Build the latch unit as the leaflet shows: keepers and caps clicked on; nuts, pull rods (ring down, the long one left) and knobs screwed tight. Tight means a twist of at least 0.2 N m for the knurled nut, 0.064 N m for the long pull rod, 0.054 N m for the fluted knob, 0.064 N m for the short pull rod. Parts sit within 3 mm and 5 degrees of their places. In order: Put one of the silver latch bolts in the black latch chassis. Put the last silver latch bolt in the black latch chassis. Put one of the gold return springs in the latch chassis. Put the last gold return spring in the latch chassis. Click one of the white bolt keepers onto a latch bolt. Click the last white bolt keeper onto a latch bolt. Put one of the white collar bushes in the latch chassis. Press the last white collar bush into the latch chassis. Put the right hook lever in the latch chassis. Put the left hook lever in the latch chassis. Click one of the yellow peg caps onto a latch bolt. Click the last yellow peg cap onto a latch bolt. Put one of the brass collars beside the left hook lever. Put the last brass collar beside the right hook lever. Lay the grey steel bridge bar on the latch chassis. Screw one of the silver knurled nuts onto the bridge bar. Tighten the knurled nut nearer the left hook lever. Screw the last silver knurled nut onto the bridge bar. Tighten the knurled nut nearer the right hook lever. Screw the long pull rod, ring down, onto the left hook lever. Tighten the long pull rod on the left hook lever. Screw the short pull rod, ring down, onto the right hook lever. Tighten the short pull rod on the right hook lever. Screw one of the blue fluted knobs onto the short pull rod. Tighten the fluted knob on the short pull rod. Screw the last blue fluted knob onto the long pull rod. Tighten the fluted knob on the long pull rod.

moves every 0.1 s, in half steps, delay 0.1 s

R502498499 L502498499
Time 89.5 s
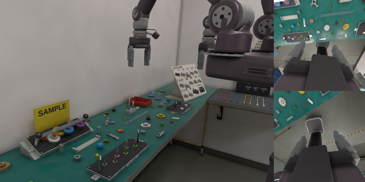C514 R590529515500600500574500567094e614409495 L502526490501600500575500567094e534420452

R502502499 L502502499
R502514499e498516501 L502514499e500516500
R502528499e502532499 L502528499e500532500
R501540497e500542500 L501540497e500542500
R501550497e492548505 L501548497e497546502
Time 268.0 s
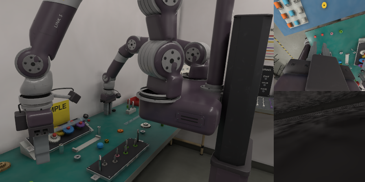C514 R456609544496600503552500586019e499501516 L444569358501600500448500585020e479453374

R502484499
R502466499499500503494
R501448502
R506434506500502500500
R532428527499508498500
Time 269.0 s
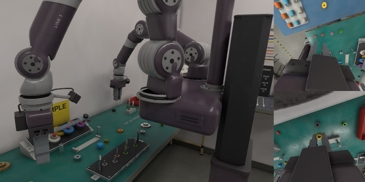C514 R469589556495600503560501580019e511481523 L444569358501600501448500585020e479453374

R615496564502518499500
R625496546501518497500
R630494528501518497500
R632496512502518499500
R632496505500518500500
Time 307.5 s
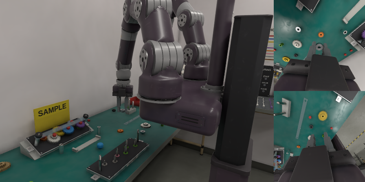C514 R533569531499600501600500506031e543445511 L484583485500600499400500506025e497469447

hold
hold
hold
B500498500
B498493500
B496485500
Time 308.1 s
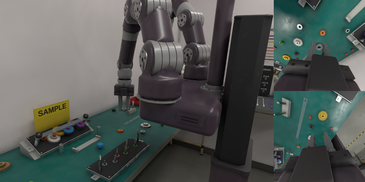C514 R533569531500600501600500506031e544445512 L485583487500600499400500504025e498470448

B495476501
B493468501
B491461501
B489454501
B488448501
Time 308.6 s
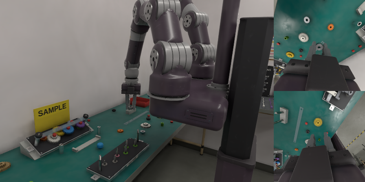C514 R543569541500600501600500507031e554445522 L495583497500600499400500504025e508470458

B487443501
B487439502
B486436502
B485433501
B485432501
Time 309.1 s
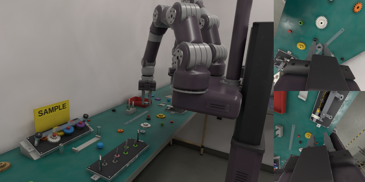C514 R564569564500600501600500507031e575445545 L517583520500600499400500504025e530470481

B485433502
B485434502
B485436501
B486439501
B487442501
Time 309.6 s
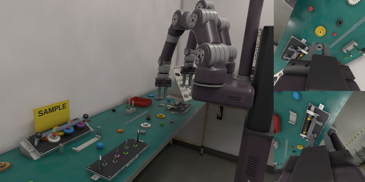C514 R587569589499600501600501508031e600445572 L540583544500600499400500503025e556470507

B488448501
B489454501
B491460501
B493467501
B495475501
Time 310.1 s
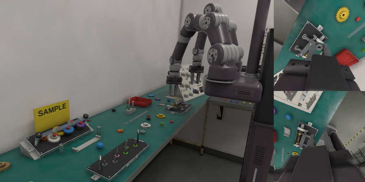C514 R609569611499600501600501508031e619445592 L562583567500600499400500503025e575470527

B496483500
B498492500
hold
hold
hold
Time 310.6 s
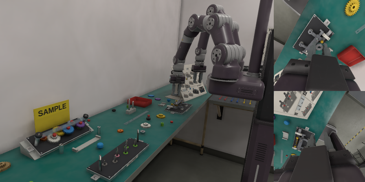C514 R614569617499600501600501508031e625445598 L567583573500600499400500503025e580470533

hold
hold
hold
hold
R503496498500502500500 L501502497
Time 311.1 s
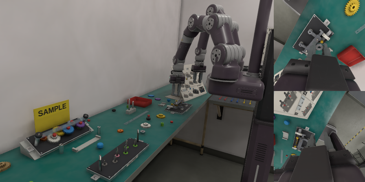C514 R614569617499600500600501508031e625445598 L567583573500600499400500503025e580470533

R520484513500508500500 L506516501500502500500
R536476527500516500500 L513532506
R537494528500518500500 L513534506503502501500
R531514523502514499500 L508528502503502501500
R516514511502508499500 L503516498
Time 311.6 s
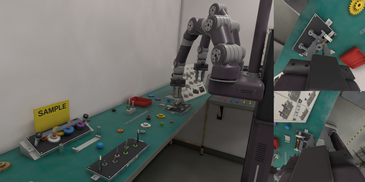C514 R620567622499600500600501499031e630444599 L569588574500600499400500504025e581474536

hold
R501498497
hold
hold
hold
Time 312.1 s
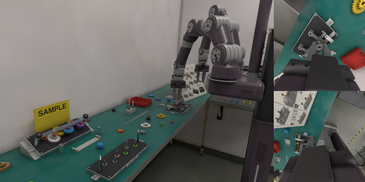C514 R622569623500600501600500495031e631445601 L569591574500600500400500504025e581476537

L500502500500500500490
L500504500
L503506501
L502504499
L501504497
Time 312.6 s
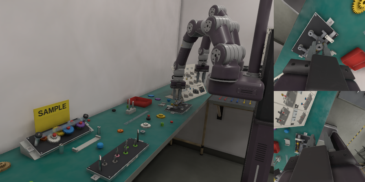C514 R622569623500600501600500495031e631445601 L569592574500600499400500504025e581477537

L501504497
hold
L501502497
L501506497
L501508497
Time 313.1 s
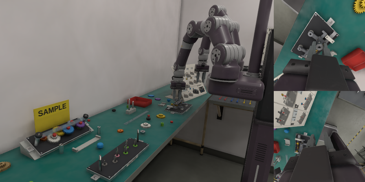C514 R622569623500600501600500495031e631445601 L569593574500600499400500504025e581478538

L502510499
L502508499
L501504497
L501502497502500499500
hold
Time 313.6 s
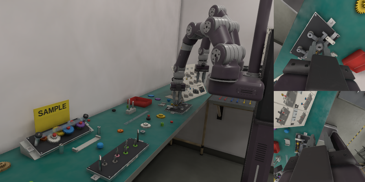C514 R622569623500600501600500495031e631445601 L570596574500600499400500504025e581480539

hold
hold
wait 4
L502498499500550500500
L502498499500598500500
L502498499500614500500
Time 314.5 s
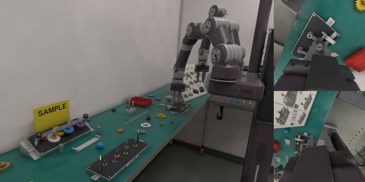C514 R622569623500600501600500495031e631445601 L570596574500600499402500519025e580480539

L502498499500616500500
L502498499500618500500
L500498500500616500500
L500498500500616500500
L500498500500616500500
